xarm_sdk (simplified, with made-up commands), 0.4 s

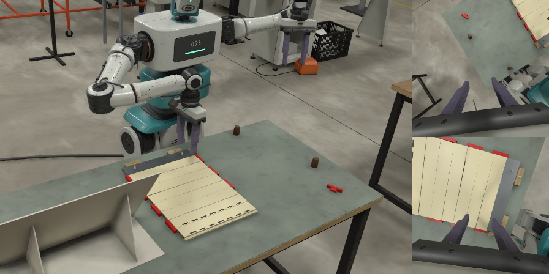R 357 -194 99, 0 0 -100, -100 2 0, 64. L 375 326 322, 15 -9 -99, -50 -87 0, 65. Base. Camera 1467 -1175 1006, -62 60 -50, 66 75 8
right.set_servo_cartesian([357.2, -193.8, 98.7, -180.0, 0.0, -91.0])
right.set_gripper_position(427)
left.set_servo_cartesian([374.7, 326.0, 321.9, 179.8, -9.9, -29.9])
left.set_gripper_position(429)
base.move(0.0, 0.0, 0.0)

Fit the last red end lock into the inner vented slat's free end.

right.set_servo_cartesian([357.0, -193.3, 98.8, -180.0, -0.1, -91.0])
left.set_servo_cartesian([374.7, 326.0, 321.9, 179.8, -10.0, -29.9])
base.move(15.1, -2.1, -13.6)
